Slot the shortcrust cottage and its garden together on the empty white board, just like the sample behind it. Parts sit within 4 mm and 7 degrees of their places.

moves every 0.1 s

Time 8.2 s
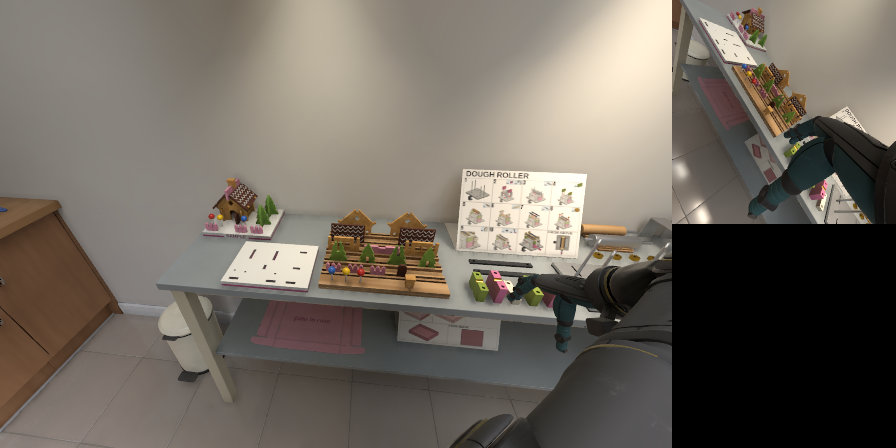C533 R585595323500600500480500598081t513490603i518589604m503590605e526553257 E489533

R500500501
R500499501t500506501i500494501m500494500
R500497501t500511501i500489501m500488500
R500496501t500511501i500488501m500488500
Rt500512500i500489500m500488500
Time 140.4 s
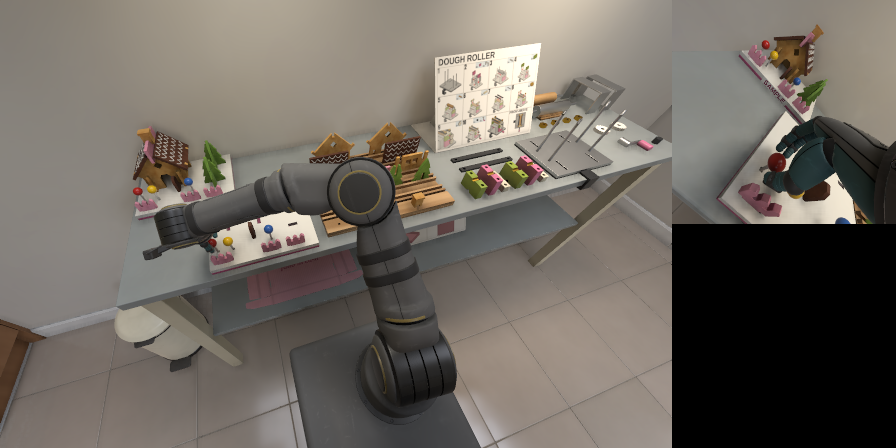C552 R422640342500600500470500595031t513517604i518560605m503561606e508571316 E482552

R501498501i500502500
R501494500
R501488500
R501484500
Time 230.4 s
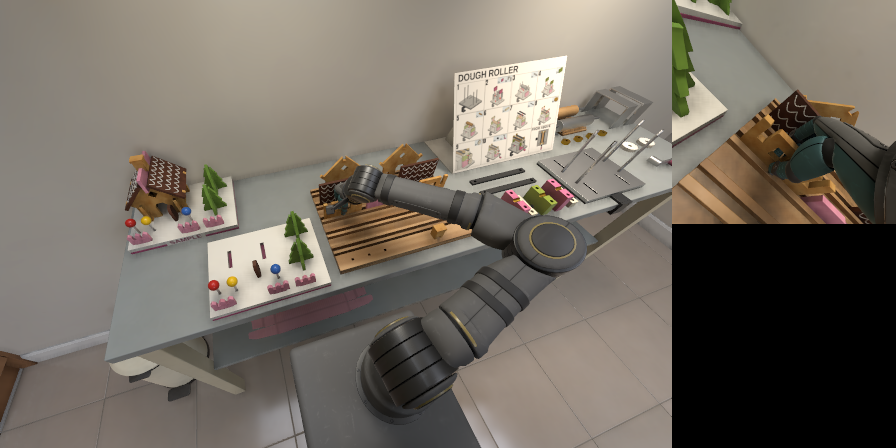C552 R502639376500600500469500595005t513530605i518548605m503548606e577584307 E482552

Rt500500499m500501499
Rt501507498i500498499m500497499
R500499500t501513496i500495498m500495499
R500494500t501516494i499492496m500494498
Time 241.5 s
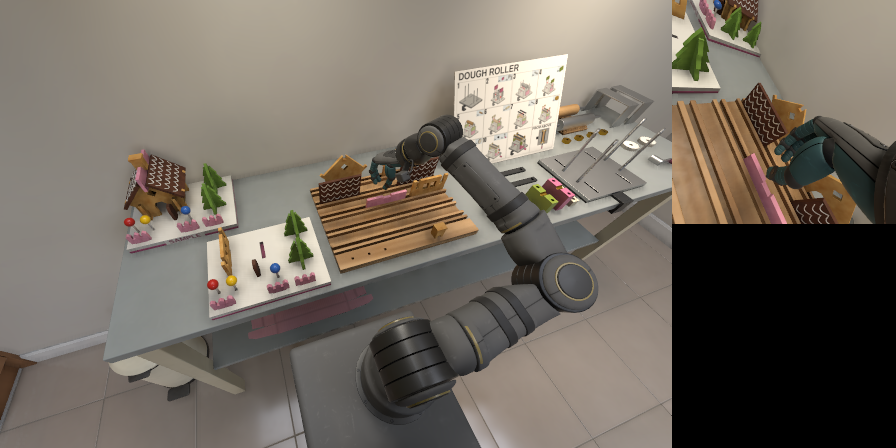C552 R530618381500600500438500578017t512525605i518554605m504554605e585596299 E482552

R555504524500522500500e504499490
R556504525501521499500e502498494
R558504525501519499500e501499497
R556505525500514500500e499501503
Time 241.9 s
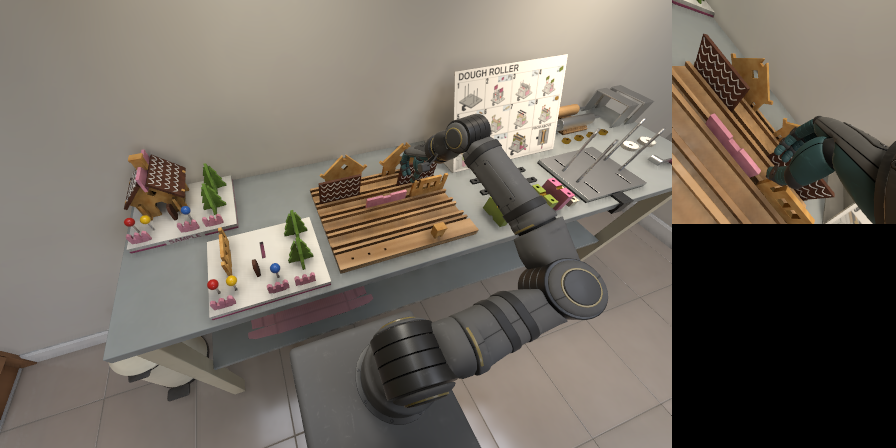C552 R547619389500600500458500591017t512525605i518554605m504554605e586596296 E482552

R552505523500510500500e498503506
R540508518e498504506
R525511511e499505505
R512511506e500505502
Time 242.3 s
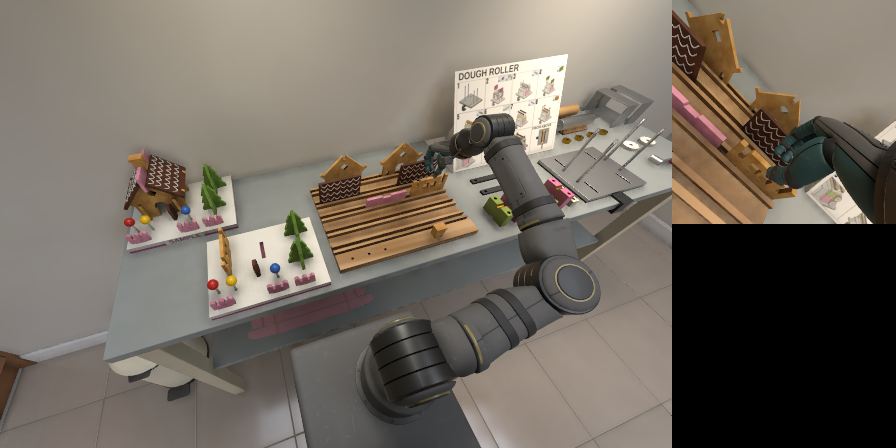C552 R565621396499600500469500595017t512525605i518554605m504554605e586598298 E482552

Re500504501
hold
hold
R499499500
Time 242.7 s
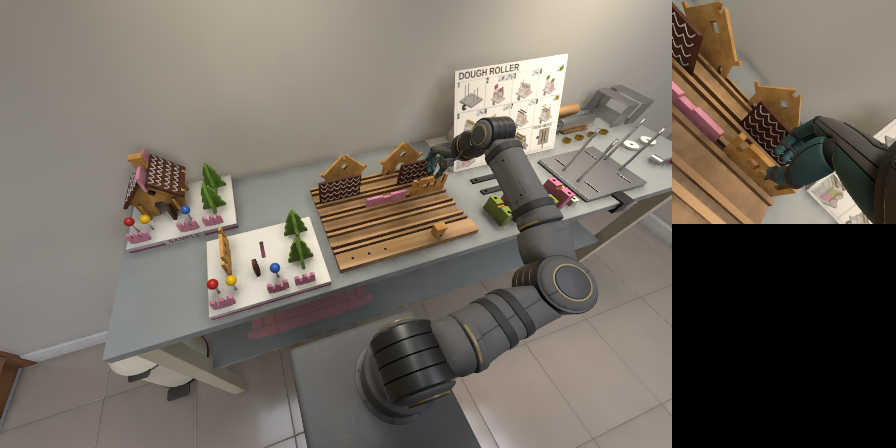C552 R567623397500600500469500595017t512525605i518554605m504554605e586598298 E482552

R499500500500501500500
hold
hold
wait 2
R498506500
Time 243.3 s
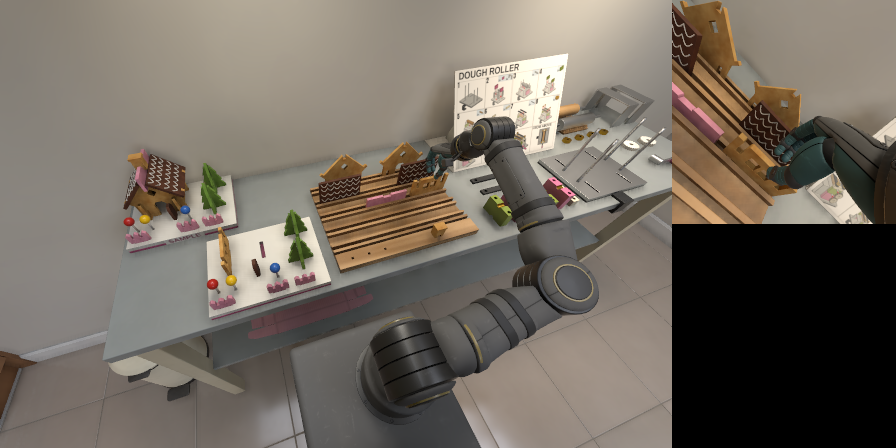C552 R567623397500600500469500595017t512525605i518554605m504554605e586598298 E482552

R497513500
R498526500
R499534499t500504499i500498500m500498500
R499532499t500507499i500496500m500496500e503516497
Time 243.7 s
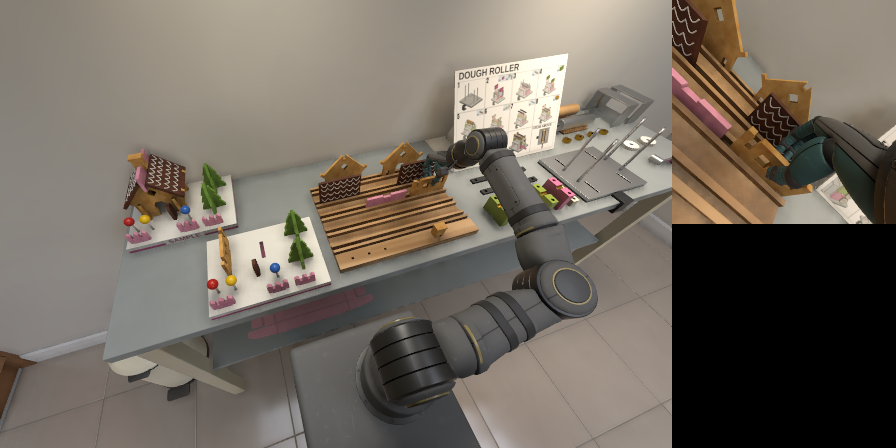C552 R566631397500600500469500595016t512525605i518553605m504554605e587601297 E482552

R499523500m500496500
R499513500t500504500i500496500m500496500
R500506500t500503500i500496500m500496500
Rt500498500i500496500m500495500
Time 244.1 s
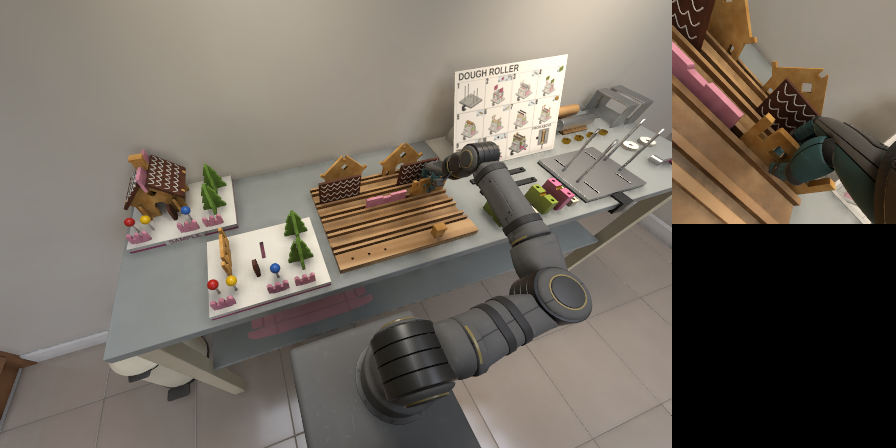C552 R566638397500600500469500595006t512531604i518549605m504549605e587605296 E482552

Rt501502499i500499499m500500499
Rt501508497i499497498m500500499
R500499500t502514495i499495497m500499498
R500493501i499494498m500497499
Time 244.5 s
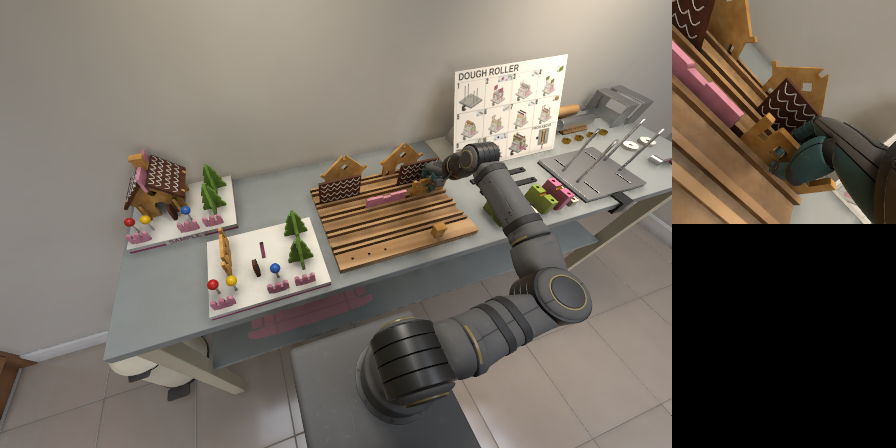C552 R566638396500600500469500595004t513532603i518549605m504549605e587605296 E482552

R498484500i500493498
R493471498500498500500t501510497m500496499
R485460494500497500500e498484501
R472457488500493500500i499492497e498483500
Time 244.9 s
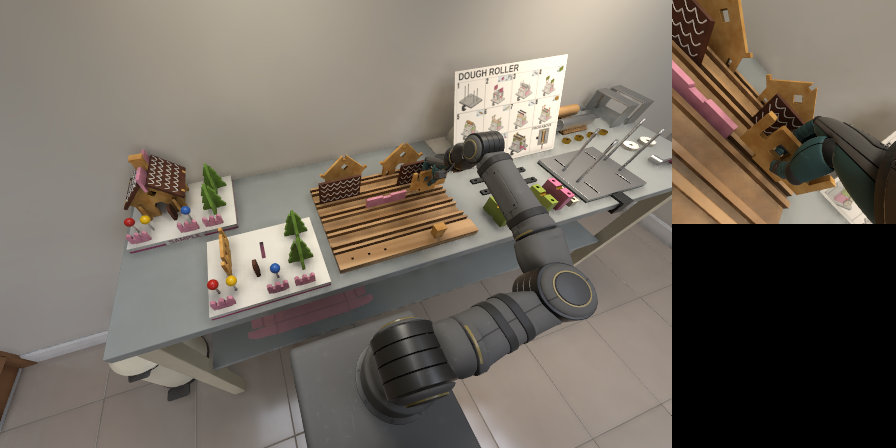C552 R564629396500600500468500595004t513533604i518549605m503549605e587601297 E482552

R459462482500488500500e498487501
R451471478500483500500e498490502
R448479477500480500500e498497504
R448485477500479500500
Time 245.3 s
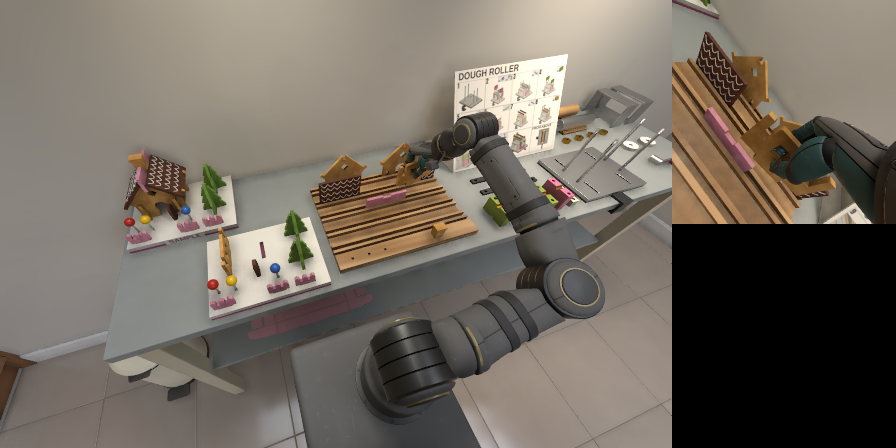C552 R548617388500600500451500587004t513533604i517549605m503549605e586597297 E482552

R448489477500478500500
R448491477500478500500
R448493477499477500500e494501514
R448493478499477500500e492501517
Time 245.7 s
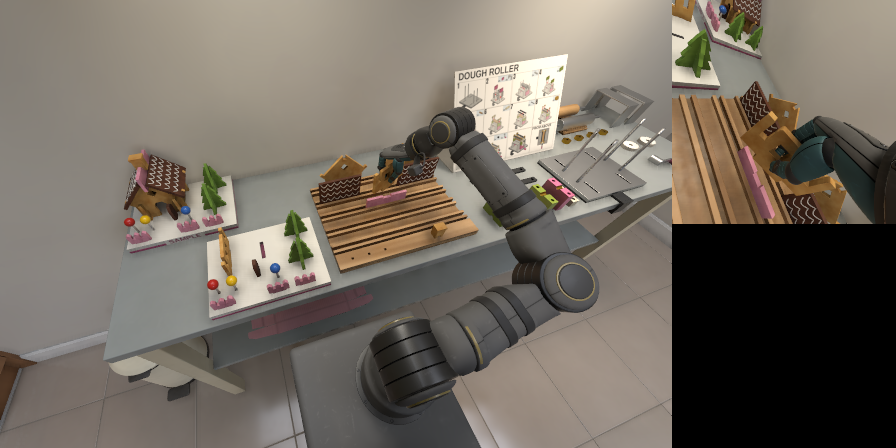C552 R529614380501600501429500570004t513533604i517549605m503549605e585596300 E482552

R448493478499478501500e490502520
R448493477500478501500e489501520
R448493477500478501500e487498521
R448493477500478500500e484498524
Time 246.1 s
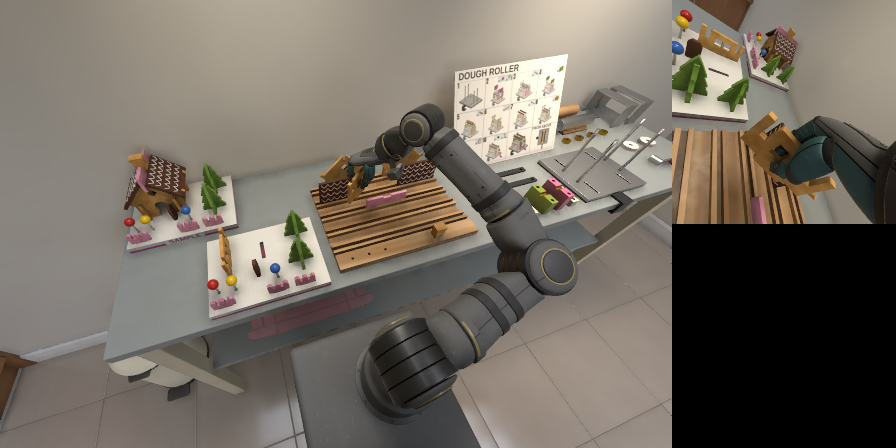C552 R510611371500600500412500547004t513533604i517549605m503549605e581596307 E482552

R448493477500478500500t500510496m500496498
R448493477500478500500
R448493477499478501500
R448494477499478501500e472497528
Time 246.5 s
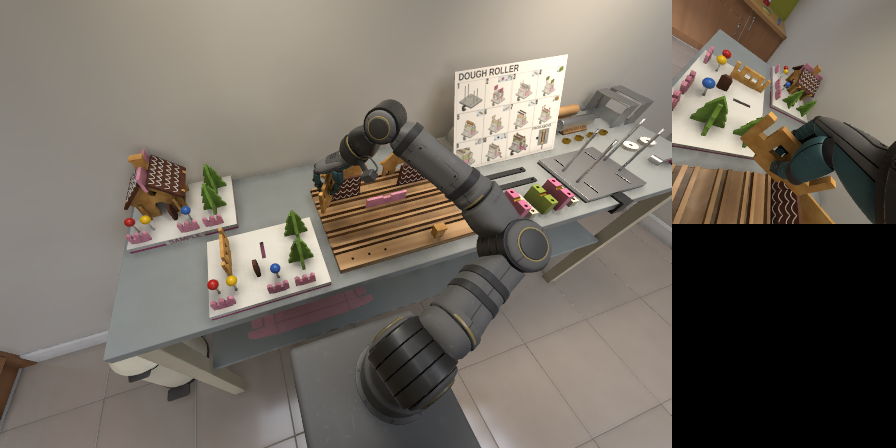C552 R491609363500600500402500521004t512533604i517548605m503549605e573594316 E482552

R448495477500478500500e469498528
R448497477500478500500
R448499477500478500500
R447505477500479501500
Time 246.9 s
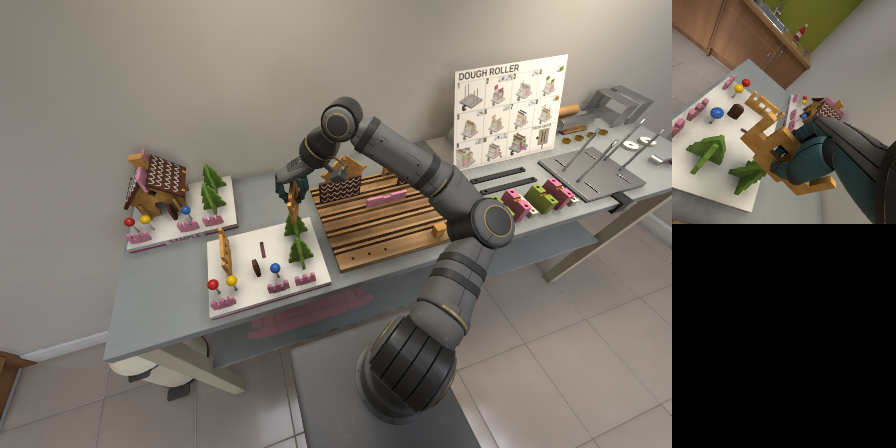C552 R472608354501600500400501493004t512533604i517548605m503549605e561593326 E482552

R446511476500480501500e460502522
R451522478500484501500e464509519
R459533482500488500500
R474543488500493500500
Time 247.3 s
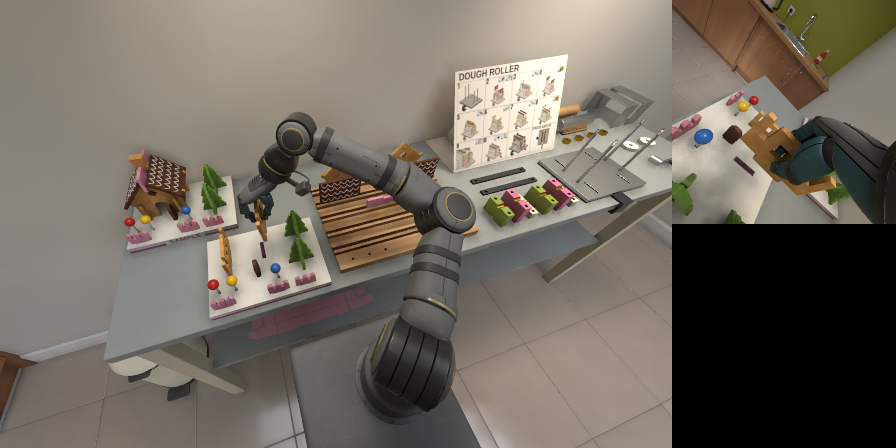C552 R454615346500600500404500472004t512533604i517548605m503549605e548595333 E482552

R487547494
R496540498
R499528500
R500514500
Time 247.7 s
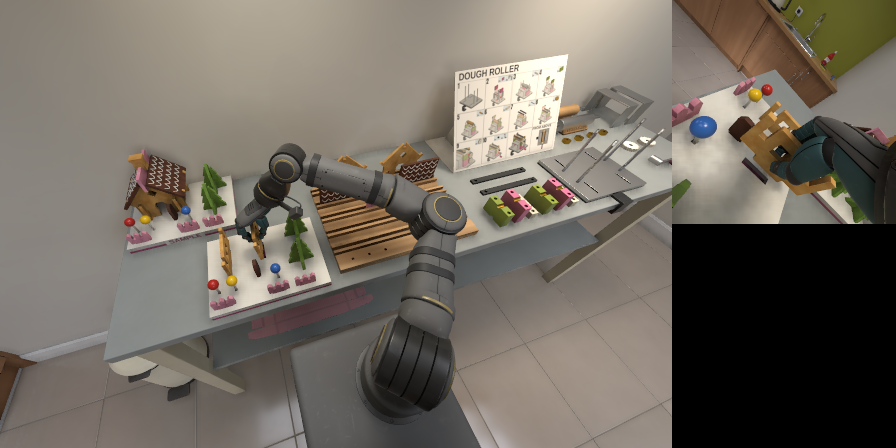C552 R450630345500600500405500469004t512533604i517548605m503549605e548600334 E482552

Re502507500
hold
hold
hold
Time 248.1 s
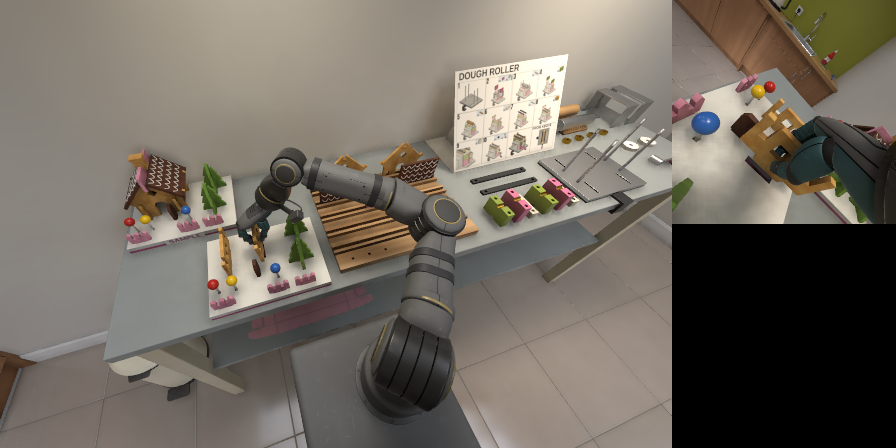C552 R450631345500600500405500469004t512533604i517548605m503549605e548601334 E482552

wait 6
R501500500
R501501500500500501500
R501502500500500502500t500509497
R501502500499500503500
